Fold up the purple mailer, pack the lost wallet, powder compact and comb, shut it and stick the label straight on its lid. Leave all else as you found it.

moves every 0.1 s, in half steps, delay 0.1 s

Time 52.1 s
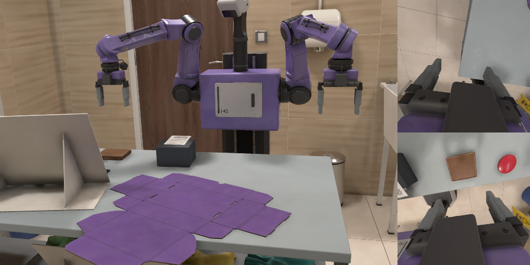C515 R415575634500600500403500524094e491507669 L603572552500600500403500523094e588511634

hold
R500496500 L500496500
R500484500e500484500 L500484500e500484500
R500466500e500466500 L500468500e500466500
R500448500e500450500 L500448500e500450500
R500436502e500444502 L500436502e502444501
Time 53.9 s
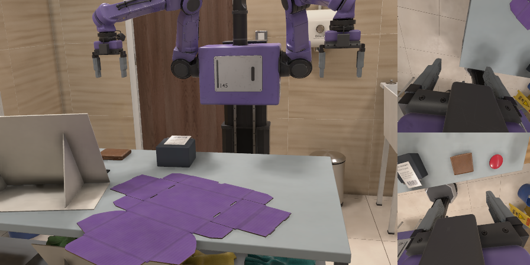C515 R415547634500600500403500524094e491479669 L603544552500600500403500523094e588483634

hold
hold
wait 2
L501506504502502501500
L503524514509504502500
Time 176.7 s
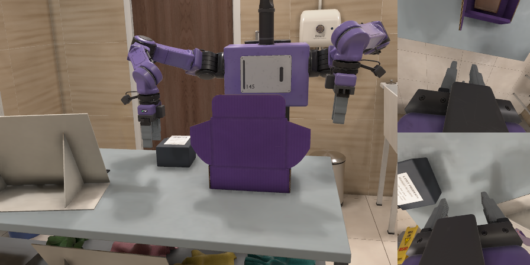C515 R455595569500600500477500403074e445524650 L592570520491600502523500597030e641519591

R365506538e476526543
R365506538500500500495e480526536
R367508538
R369512537500500502496
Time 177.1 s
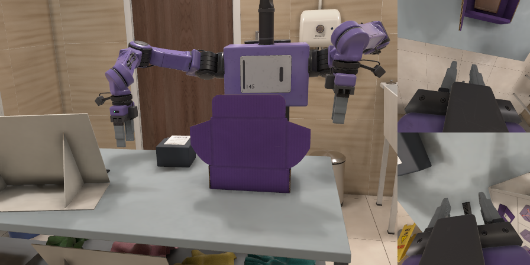C515 R433596575501600499477500403064e440529657 L592570520491600502523500597030e641519591

R373528538
R379548535
R394574531
R413588524
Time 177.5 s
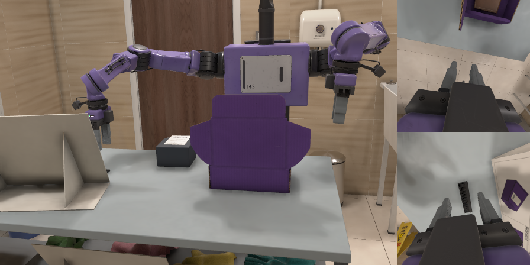C515 R411601581501600500477500403060e438533660 L592570520491600502523500597030e641519591

R444572516
R473540507
hold
hold
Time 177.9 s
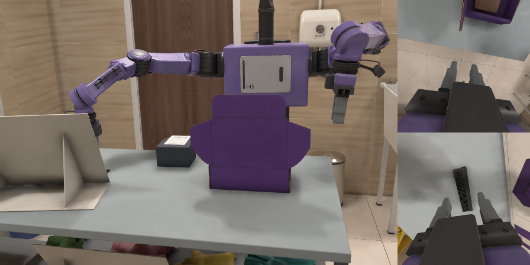C515 R402612584500600500477500403060e439537657 L592570520491600502523500597030e641519591

hold
hold
hold
R498534499500502500500
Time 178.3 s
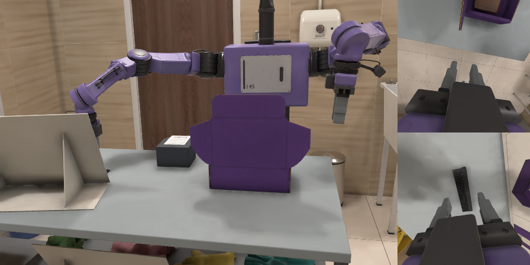C515 R402612583500600500477500403060e439537657 L592570520491600502523500597030e641519591

R496562499
R496572501
R498554500500502500500
R500528500
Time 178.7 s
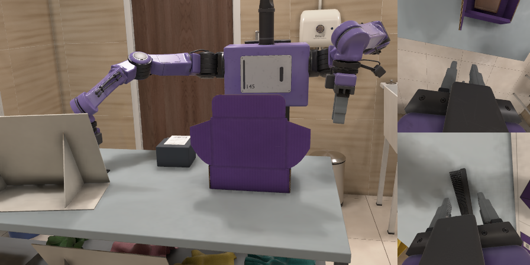C515 R401621583500600500476500403060e439540654 L592570520491600502523500597030e641519591

hold
R500502502500500500500
hold
R500500500500500500495
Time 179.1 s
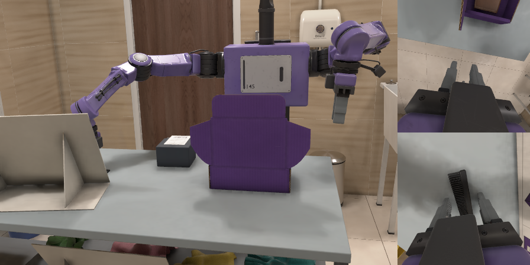C515 R402623583500600500475500403060e440541653 L592570520491600502523500597030e641519591

hold
R500500500500500500495
hold
R500500500500500500495
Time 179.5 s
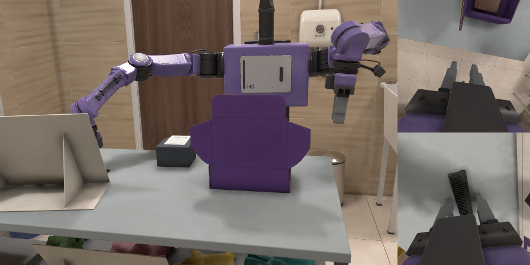C515 R402623583500600500475500403051e440541653 L592570520491600502523500597030e641519591

hold
R500500500500500500495
hold
R500500502500500500495
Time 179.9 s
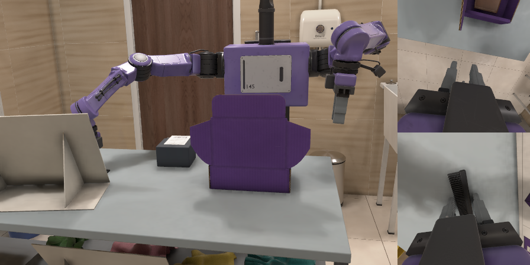C515 R402623583500600500475500403041e440541653 L592570520491600502523500597030e641519591

hold
R500500500500500500495
hold
R500500500500500500495
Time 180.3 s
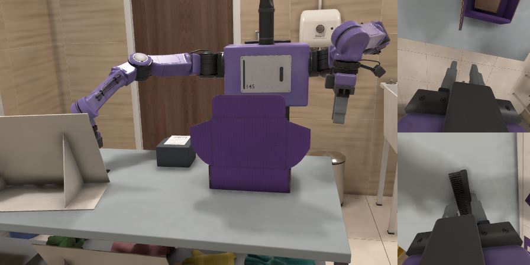C515 R402623583500600500475500403032e440541653 L592570520491600502523500597030e641519591

hold
R500490500500500500495
R500470500
R500444500e495484514
R500420500e495478520
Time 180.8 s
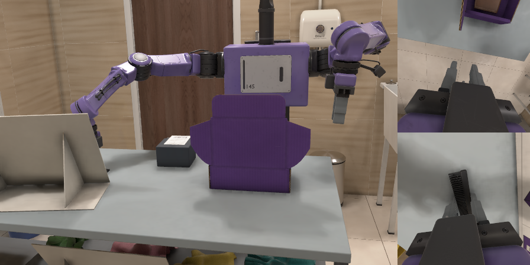C515 R401622583500600500475500403031e440541654 L592570520491600502523500597030e641519591

R500422500e496480517
R500448502
hold
hold
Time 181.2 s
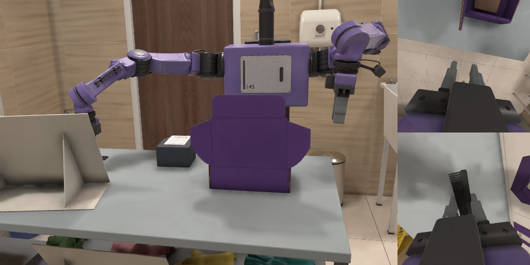C515 R401610583500600500475500403031e439537657 L592570520491600502523500597030e640519591

hold
hold
R540484488
R581470478
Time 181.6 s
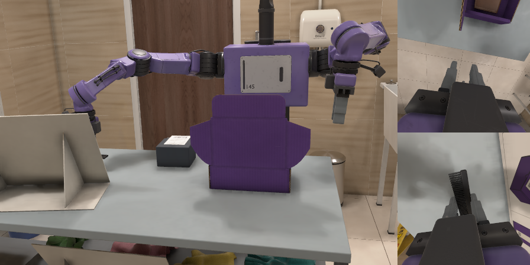C515 R401609583500600500475500403031e439537657 L592570520491600502523500597030e641519591

R615456467
R624454467
R626454466e505476495
R624458467
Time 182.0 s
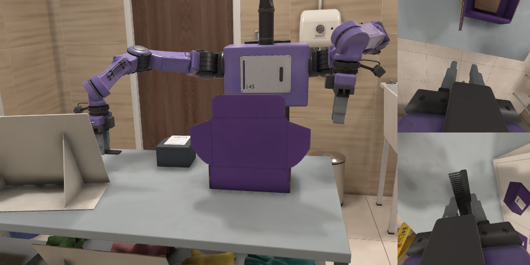C515 R417604579499600500475500403031e439533659 L592570520491600502523500597030e640519591

R626460466
R628466466
R629472465
R629480465501498498500e525474459
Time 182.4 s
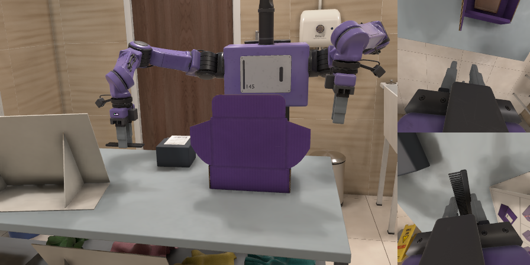C515 R437597574499600500475500403031e440528657 L592570520491600502523500597030e640519591

R629486463e528478454
R629492463e532480449
R631496463e538478445
R631496465e543478442
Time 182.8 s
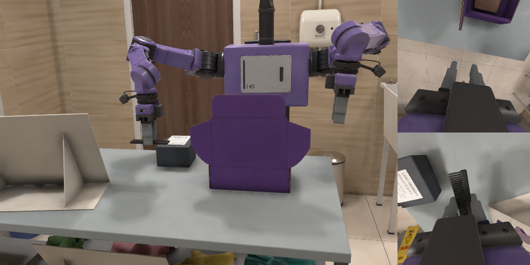C515 R459594568500600501476501403031e445524649 L592570520491600502523500597030e641519591

R631496465e549478440
R631496465e555480439
R629496465e561484437
R629496463e565486438
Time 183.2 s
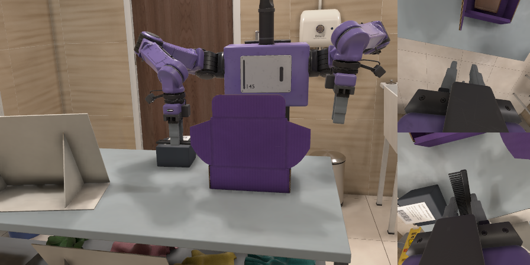C515 R481594562500600501476501403031e453520639 L592570520491600502523500597030e641519591

R631496463e571488439
R629496465e576492440
R631496465e582496442
R631496465e585500446
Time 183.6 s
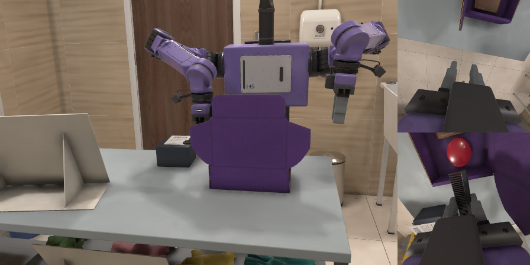C515 R503593556500600501476501403031e465518628 L592570520491600502523500597030e641519591

R629504465e592508446
R626514466e594516447
R606544471e581532455
R583576477e566546461
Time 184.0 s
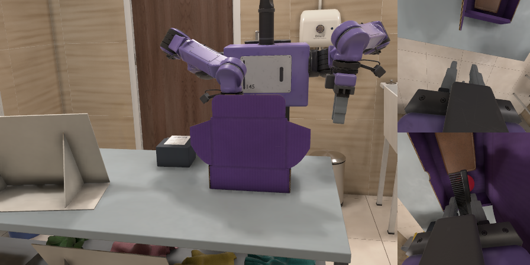C515 R525594550500600501476501403031e481519618 L592570520491600502523500597030e640519591

R548608486e542558469
R521620493e525562475
R503602497e509552485
R498570500e502536491
